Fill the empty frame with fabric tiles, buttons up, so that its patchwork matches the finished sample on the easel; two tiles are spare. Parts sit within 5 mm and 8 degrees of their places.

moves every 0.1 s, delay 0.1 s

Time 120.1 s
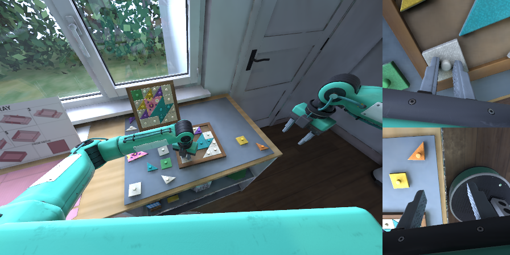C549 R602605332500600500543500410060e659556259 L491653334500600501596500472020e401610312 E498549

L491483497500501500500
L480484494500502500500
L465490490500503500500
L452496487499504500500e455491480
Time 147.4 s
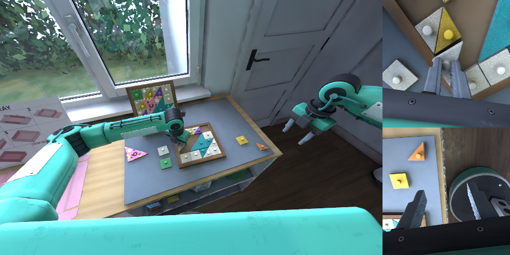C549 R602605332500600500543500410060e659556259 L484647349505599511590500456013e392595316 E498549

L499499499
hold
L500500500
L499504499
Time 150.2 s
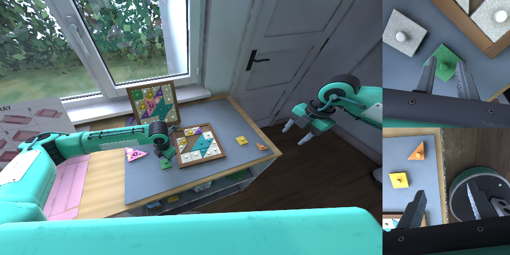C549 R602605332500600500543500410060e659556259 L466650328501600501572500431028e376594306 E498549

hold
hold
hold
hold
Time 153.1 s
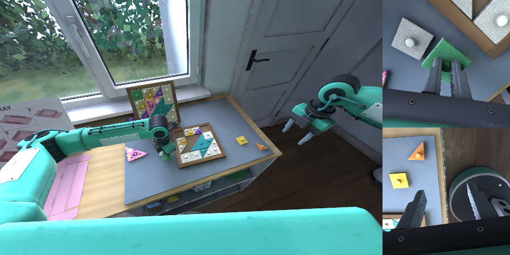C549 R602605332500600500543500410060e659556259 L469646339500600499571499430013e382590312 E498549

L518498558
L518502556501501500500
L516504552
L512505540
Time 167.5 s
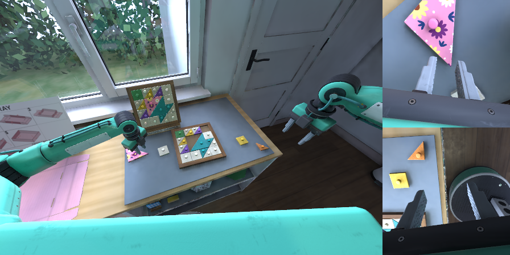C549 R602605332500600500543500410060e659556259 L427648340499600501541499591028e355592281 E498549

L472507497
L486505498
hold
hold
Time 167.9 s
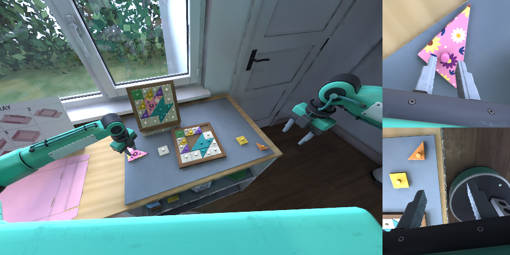C549 R602605332500600500543500410060e659556259 L419650340500600501541499591028e351590276 E498549

hold
L498505499
L496511498
L496513498
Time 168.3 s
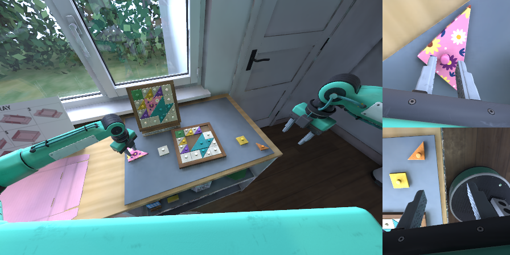C549 R602605332500600500543500410060e659556259 L419653339500600500541499591028e351591275 E498549

L498510499
L500505500
L500501499
hold
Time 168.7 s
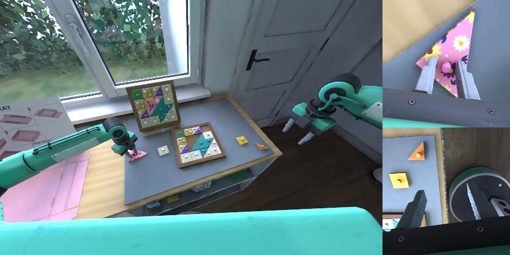C549 R602605332500600500543500410060e659556259 L418656339500600501541499591028e351592275 E498549

L499499499500500500480
hold
hold
hold
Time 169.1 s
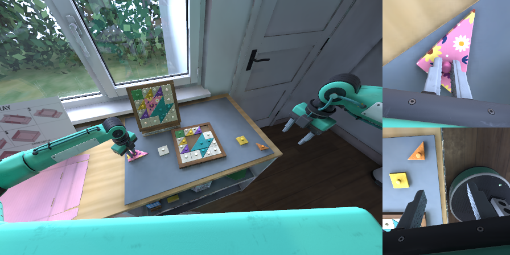C549 R602605332500600500543500410060e659556259 L418656339500600501541499591013e351592275 E498549

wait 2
L500491499500500499504
L502483500
L509478502500505500500
L519477505500513500500
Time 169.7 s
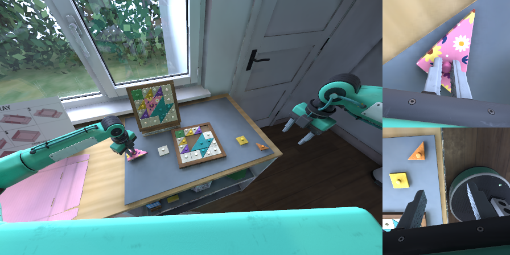C549 R602605332500600500543500410060e659556259 L419651340501600500542499591013e352590276 E498549

L534481510500522501500e518501531
L546488514500529501500
L553495516500534500500
L556498516500535499500
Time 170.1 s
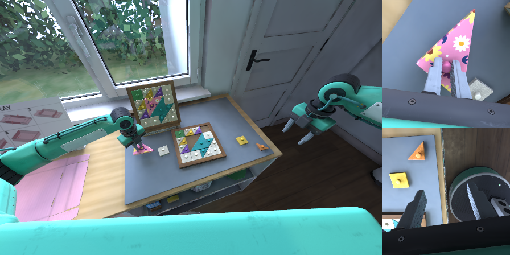C549 R602605332500600500543500410060e659556259 L435645345500600500571500570013e362593292 E498549

L556498515501535500500
L555499515501536500500
L556499516501536500500e545499538
L556499516500536500500e546496535
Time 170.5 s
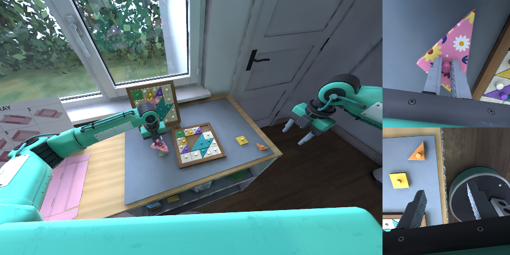C549 R602605332500600500543500410060e659556259 L459645352500600500597500523013e381595309 E498549

L555499516500536499500e548496531
L555500515501535499500e549496527
L553502515501534499500e549495524
L549503514501532500500
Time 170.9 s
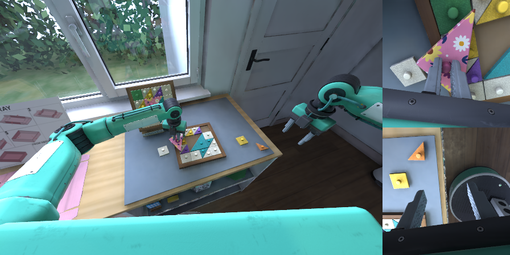C549 R602605332500600500543500410060e659556258 L484645359500600500595500470013e402593321 E498549

L538504511501525499500
L525505507501517499500
L511503503501508499500
hold
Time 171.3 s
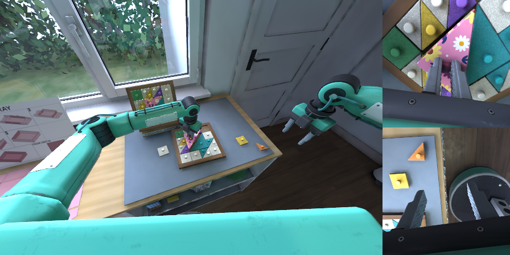C549 R602605332500600500543500410060e659556259 L498647364501600500580500440013e413592325 E498549

L499499499500500500500
hold
L499500499
L499504499
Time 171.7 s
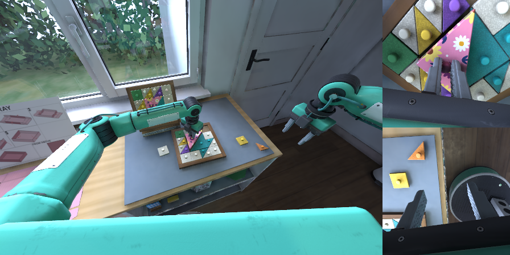C549 R602605332500600500543500410060e659556259 L499647364501600501580500439013e414592325 E498549

L498508499
L499509499
L499508499
L499507499
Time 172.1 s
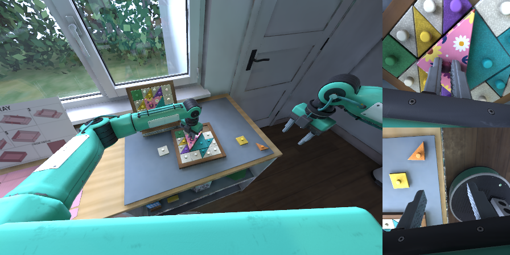C549 R602605332500600500543500410060e659556259 L499651364501600500580500440013e414594325 E498549

L499506499
L500504499
L500503499
L499502499
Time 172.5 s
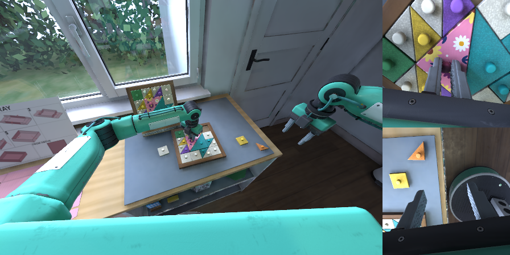C549 R602605332500600500543500410060e659556259 L499654364501600500580500440013e414595324 E498549

hold
hold
L499500499500500500510
L499499499500500500507
hold
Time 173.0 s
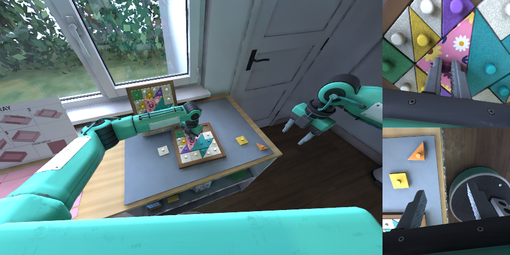C549 R602605332500600500543500410060e659556259 L499654364501600500580500440021e414595324 E498549

L499497499
L499491499
L498485498500500500508
L491482495
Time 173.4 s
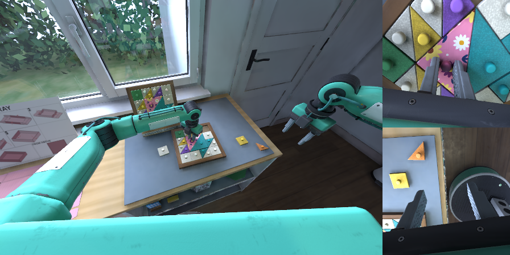C549 R602605332500600500543500410060e659556259 L499652364501600500580500440020e414594324 E498549

L482483491
L468490486500499500500e468494493
L457497481500498500500
L450500477500498500500
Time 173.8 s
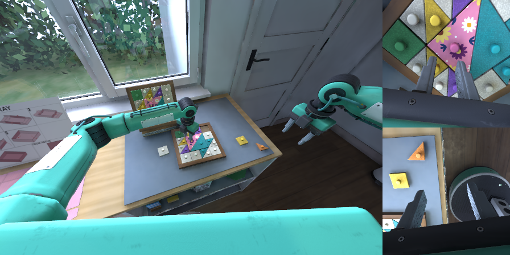C549 R602605332500600500543500410060e659556259 L489646360500600501580500440028e400591321 E498549

L449501476499498500500
L451504477499498500500
L454506478500498500500
L464508483
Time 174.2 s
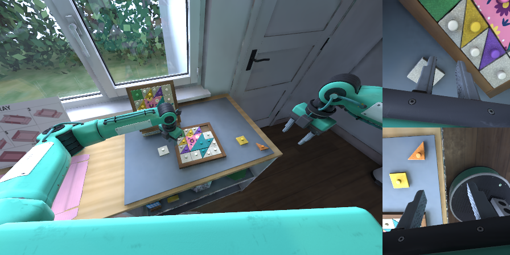C549 R602605332500600500543500410060e659556259 L468648350501600501582500443028e380592310 E498549

L476507489499499500500
L488505494e491497494
hold
hold
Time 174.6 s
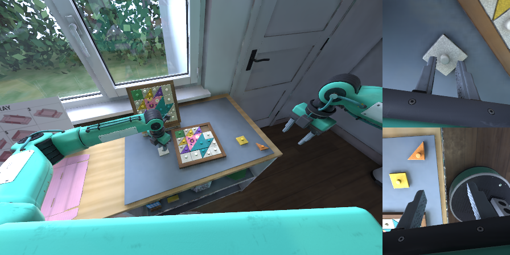C549 R602605332500600500543500410060e659556259 L459650346501600500583499444028e375591306 E498549

hold
L499505499
L499511499
L499513499
